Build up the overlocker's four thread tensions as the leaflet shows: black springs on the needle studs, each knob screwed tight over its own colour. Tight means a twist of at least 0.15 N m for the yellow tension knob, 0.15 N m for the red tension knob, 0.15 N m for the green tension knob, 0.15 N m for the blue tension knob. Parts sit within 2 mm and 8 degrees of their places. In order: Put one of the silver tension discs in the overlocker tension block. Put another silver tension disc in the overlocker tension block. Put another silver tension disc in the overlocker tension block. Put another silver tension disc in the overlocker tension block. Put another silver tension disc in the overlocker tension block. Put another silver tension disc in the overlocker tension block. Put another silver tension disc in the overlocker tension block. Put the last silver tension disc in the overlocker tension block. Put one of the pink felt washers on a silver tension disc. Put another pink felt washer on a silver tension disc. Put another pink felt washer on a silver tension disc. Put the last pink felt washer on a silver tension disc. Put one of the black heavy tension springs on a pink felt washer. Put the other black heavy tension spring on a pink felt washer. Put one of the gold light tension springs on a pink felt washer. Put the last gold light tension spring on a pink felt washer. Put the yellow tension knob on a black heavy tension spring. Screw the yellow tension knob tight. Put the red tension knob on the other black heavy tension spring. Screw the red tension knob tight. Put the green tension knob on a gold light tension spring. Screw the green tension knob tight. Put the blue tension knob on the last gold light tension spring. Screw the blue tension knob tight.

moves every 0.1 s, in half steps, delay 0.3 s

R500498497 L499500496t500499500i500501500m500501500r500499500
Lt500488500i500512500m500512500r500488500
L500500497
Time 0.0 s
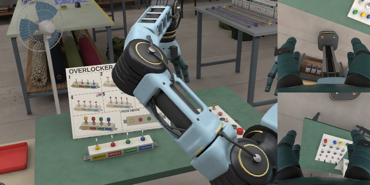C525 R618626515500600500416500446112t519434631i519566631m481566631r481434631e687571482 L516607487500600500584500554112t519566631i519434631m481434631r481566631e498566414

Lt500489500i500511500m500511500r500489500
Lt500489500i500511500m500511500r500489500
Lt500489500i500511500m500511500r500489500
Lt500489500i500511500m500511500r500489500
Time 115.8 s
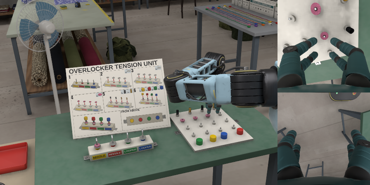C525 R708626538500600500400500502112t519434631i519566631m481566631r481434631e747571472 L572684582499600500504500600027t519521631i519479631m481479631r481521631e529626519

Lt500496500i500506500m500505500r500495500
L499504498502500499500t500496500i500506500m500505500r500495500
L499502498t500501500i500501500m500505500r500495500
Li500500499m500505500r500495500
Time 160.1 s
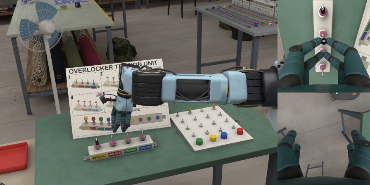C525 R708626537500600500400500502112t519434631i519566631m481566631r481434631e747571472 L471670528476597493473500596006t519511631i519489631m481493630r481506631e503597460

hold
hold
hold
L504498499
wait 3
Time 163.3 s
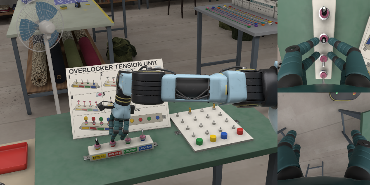C525 R708626537500600500400500502112t519434631i519566631m481566631r481434631e747571472 L472670528477597494473500596018t519517631i519483631m481483631r481517631e503597460

L608506564500510493500
L612510563501510492500
L611510561503510491500
L611510561503510491500
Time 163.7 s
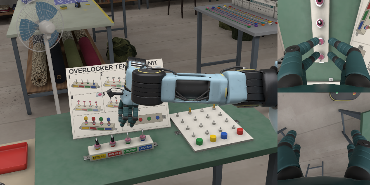C525 R708626538500600500400500502112t519434631i519566631m481566631r481434631e747571472 L487666538480598494477501597018t519517631i519483631m481483631r481517631e502600465

L610510563503512491500
L610512563501512492500
L608514564503512491500
L608518564503510491500
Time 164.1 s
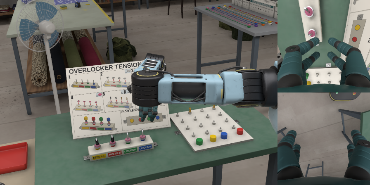C525 R708626537500600500400500502112t519434631i519566631m481566631r481434631e747571472 L504667548484599496483501598018t519517631i519483631m481483631r481517631e502606476

L606522565503510491500e529542580
L602524570501510492500e537540584
L597524576501512492500e546534590
L588524585501512492500e555536589
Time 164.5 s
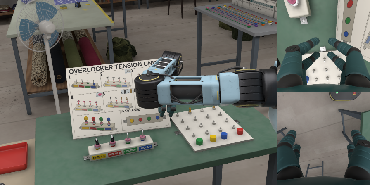C525 R708626538500600500400500502112t519434631i519566631m481566631r481434631e747571472 L526671561489599499490500600018t519517631i519483631m481483631r481517631e506614490

L578524592501512492500e565532589
L571524594501510492500
L565522593504510492500
L552518578504510492500
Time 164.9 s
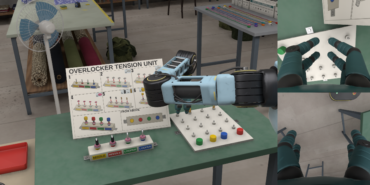C525 R708626538500600500400500502112t519434631i519566631m481566631r481434631e747571472 L540675574494600499496501600018t519517631i519483631m481483631r481517631e515621506

L538512559504508495500
L520506532
hold
hold
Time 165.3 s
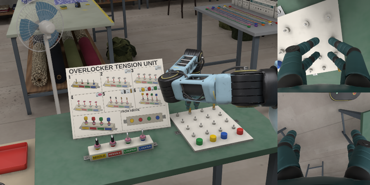C525 R708626538500600500400500502112t519434631i519566631m481566631r481434631e747571472 L551679590499600499503501600018t519517631i519483631m481483631r481517631e528623519

L499500498502500499500
hold
hold
hold
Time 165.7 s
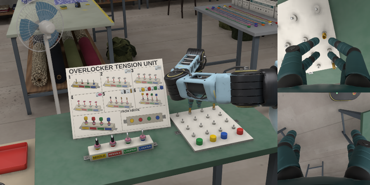C525 R708626537500600500400500502112t519434631i519566631m481566631r481434631e747571472 L553679593499600500504500600018t519517631i519483631m481483631r481517631e529623520

hold
L498498497
hold
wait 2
L499510498
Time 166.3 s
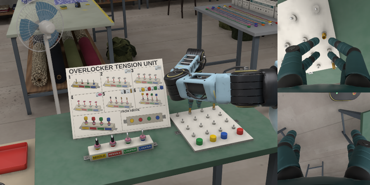C525 R708626538500600500400500502112t519434631i519566631m481566631r481434631e747571472 L553679593500600500504500600018t519517631i519483631m481483631r481517631e529624520

L500520500
L500530500
L500530500t500495500i500506500m500505500r500495500
L499526498
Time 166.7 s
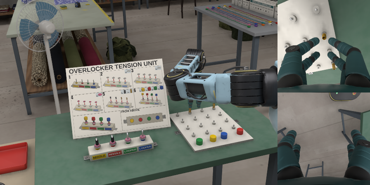C525 R708626538500600500400500502112t519434631i519566631m481566631r481434631e747571472 L553682593500600500504500600018t519517631i519483631m481483631r481517631e529624520

L499518498t500495500i500506500r500495500
Lt500495500i500506500m500505500r500494500
Lt500499500i500501500m500505500r500495500
Lm500505500r500494500
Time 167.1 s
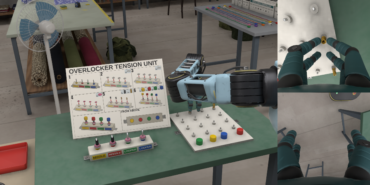C525 R708626538500600500400500502112t519434631i519566631m481566631r481434631e747571472 L553686593500600500504500600008t519512631i519488632m481488631r481512631e530626520

Lm500505500r500494500
Lt500498499i500504498m500501499r500499499
Lt500494498i500509497m500505498r500495497
Lm500505497r500494497
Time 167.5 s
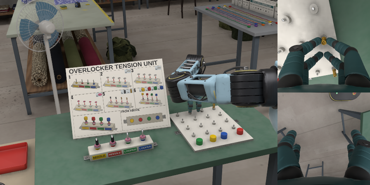C525 R708626538500600500400500502112t519434631i519566631m481566631r481434631e747571472 L553686593500600500504500600008t519512631i519488632m481492631r481507632e530626520

Li500509497
Lr500495498
L500496497
L500484497
L498466494
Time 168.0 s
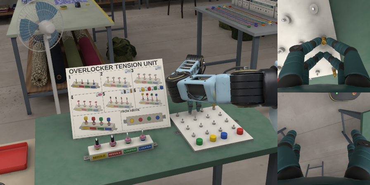C525 R708626538500600500400500502112t519434631i519566631m481566631r481434631e747571472 L553686593500600500504500600006t519511631i519489632m481493630r481506631e530626520

L486448476500498500500
L474440455500494500500
L456448430500490500500
L442462414499488498500
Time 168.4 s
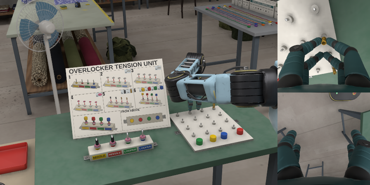C525 R708626538500600500400500502112t519434631i519566631m481566631r481434631e747571472 L552682592500600500504500600006t519511631i519489632m481493630r481506631e528624519

L430470407497488500500
L424474409497486500500
L419474415497486500500
L414476419497486500500
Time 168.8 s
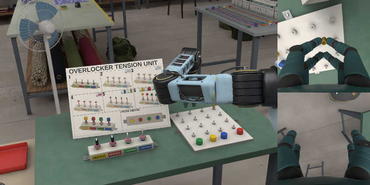C525 R708626537500600500400500502112t519434631i519566631m481566631r481434631e747571472 L542673577500600501496499600006t519511631i519489632m481493630r481506631e516621507

L410474424497486500500
L407476426497486500500
L405478427499486498500
L402482427499486498500
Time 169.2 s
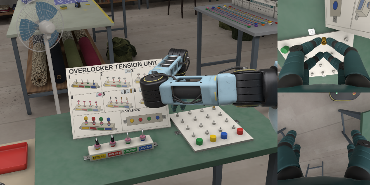C525 R708626538500600500400500502112t519434631i519566631m481566631r481434631e747571472 L527669563500600501488499599006t519511631i519489632m481493630r481506631e506614491

L402486427500486500500
L405492427498486501500
L405496427498488501500
L405500427498490501500
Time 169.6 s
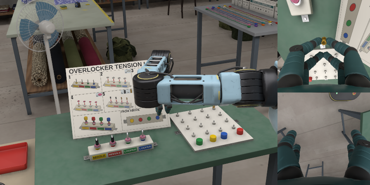C525 R708626537500600500400500502112t519434631i519566631m481566631r481434631e747571472 L511666552501600501480499598006t519511631i519489632m481493630r481506631e502606476

L408502428e504470443
L416506432e506476452
L433510446e505486465
L453514460
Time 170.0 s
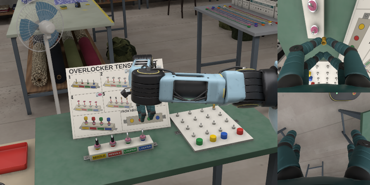C525 R708626537500600500400500502112t519434631i519566631m481566631r481434631e747571472 L493666538500600500474500596006t519511631i519489632m481493630r481506631e502599464

L475510478
hold
hold
hold
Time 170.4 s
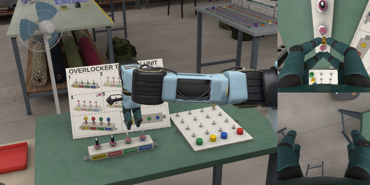C525 R708626538500600500400500502112t519434631i519566631m481566631r481434631e747571472 L485669532500600500474500596006t519511631i519489632m481493630r481506631e503596459

hold
hold
hold
L503498498
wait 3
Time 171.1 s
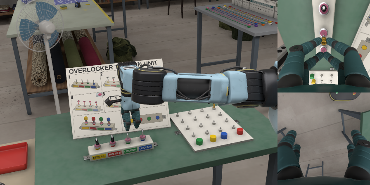C525 R708626538500600500400500502112t519434631i519566631m481566631r481434631e747571472 L485669532500600500474500596006t519511631i519489632m481493630r481506631e503596459

L500502497
L500506497500498500500
L500508497
L500508497
L502510499
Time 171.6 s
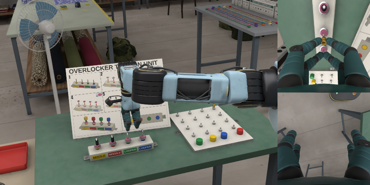C525 R708626537500600500400500502112t519434631i519566631m481566631r481434631e747571472 L485669532500600500474500596006t519511631i519489632m481493630r481506631e503596459

L502512499
L502520499
L502526499
L502530499
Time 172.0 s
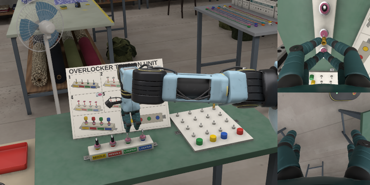C525 R708626537500600500400500502112t519434631i519566631m481566631r481434631e747571472 L485671532500600500473500596006t519511631i519489632m481493630r481506631e503597460

L502530496t500496499i500506498m500504499r500497499
L502524496t500499499i500502499m500501499r500499499
L500514497t500501500i500499500m500499500r500501500
L502506499t500503500i500497500m500497500r500503500
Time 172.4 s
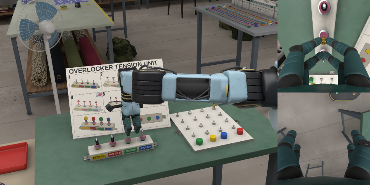C525 R708626538500600500400500502112t519434631i519566631m481566631r481434631e747571472 L485676532500600500473500596006t519511631i519489632m481493630r481506631e503598461

Lt500505500i500495500m500495500r500505500
Lt500507500i500494499m500492500r500509500
Lt500503499i500496499r500508500
hold
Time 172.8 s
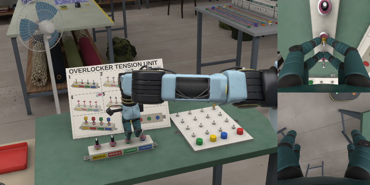C525 R708626538500600500400500502112t519434631i519566631m481566631r481434631e747571472 L485679532500600500473500596012t519514631i519486632m481490630r481508631e503598462

L500496497t500499500r500503500
L500482497
L502462499
L512436506i500501500
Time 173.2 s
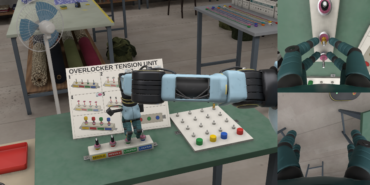C525 R708626538500600500400500502112t519434631i519566631m481566631r481434631e747571472 L485679532500600500473500596019t519518631i519482631m481484631r481516631e503598462

L527424518
L555442537500502500500
L581474556500504500500
L599498568500508500500
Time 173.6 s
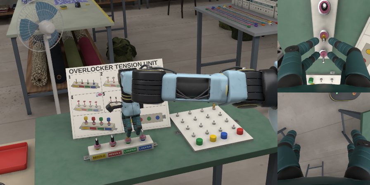C525 R708626537500600500400500502112t519434631i519566631m481566631r481434631e747571472 L486669533500600500473500596018t519517631i519483631m481484631r481517631e503596460

L604506572500510500500
L604508572500510500500
L604510572502510499500
L604512572502510499500
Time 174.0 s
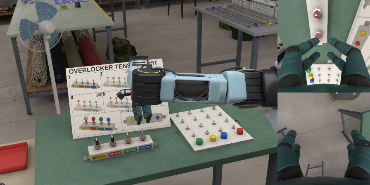C525 R708626538500600500400500502112t519434631i519566631m481566631r481434631e747571472 L502667544499600500477500597018t519517631i519483631m481484631r481517631e502601468

L602514570502510499500
L602514570502510499500e526548589
L602516570502510499500e533544589
L604516572500510500500e541540591
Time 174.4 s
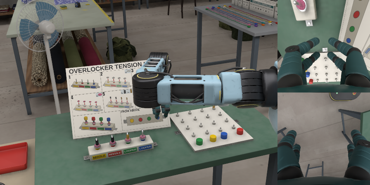C525 R708626537500600500400500502112t519434631i519566631m481566631r481434631e747571472 L518669555500600500482500598018t519517631i519483631m481484631r481517631e504611482

L604516569500510500500
L604516569500510500500
L602516570503510500500
L602516570503510500500
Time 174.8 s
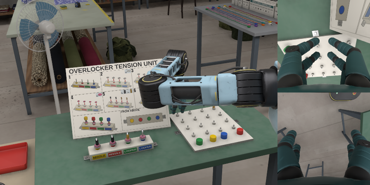C525 R708626538500600500400500502112t519434631i519566631m481566631r481434631e747571472 L536672568500600499488501599018t519517631i519483631m481484631r481517631e510618499

L602516570503510500500
L602516570502510499500
L601518568502510499500
L599516568503510500500
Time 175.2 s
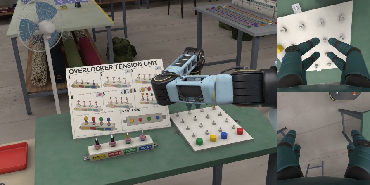C525 R708626538500600500400500502112t519434631i519566631m481566631r481434631e747571472 L554675581500600499494501600018t519517631i519483631m481484631r481517631e523623514

L593516564503510500500
L577512554503508500500
L557508540504506499500
L532506522504504499500
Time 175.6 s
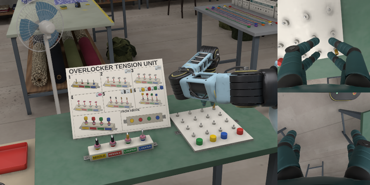C525 R708626538500600500400500502112t519434631i519566631m481566631r481434631e747571472 L574678595500600499501501600018t519517631i519483631m481484631r481517631e541624527

hold
L500500500
hold
hold
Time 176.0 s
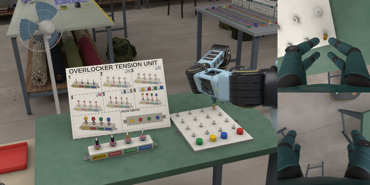C525 R708626538500600500400500502112t519434631i519566631m481566631r481434631e747571472 L582679601500600500504500600018t519517631i519483631m481484631r481517631e550623531

hold
hold
L498500497
L496500498
hold
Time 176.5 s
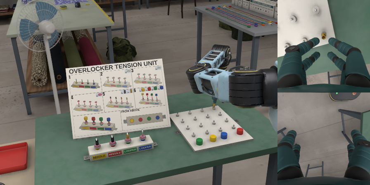C525 R708626538500600500400500502112t519434631i519566631m481566631r481434631e747571472 L582679601500600500504500600018t519517631i519483631m481484631r481517631e550623531

hold
hold
L499510498
L500520497
L500528497
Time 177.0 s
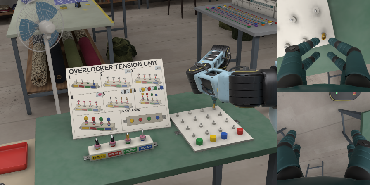C525 R708626538500600500400500502112t519434631i519566631m481566631r481434631e747571472 L581680601500600500504500600018t519517631i519483631m481484631r481517631e550623531

L500530497t500495500i500504500m500504500r500496500
L499526498
L500518497500500500500t500495500i500504500r500496500
L498510497t500495500i500504500m500504501r500496500
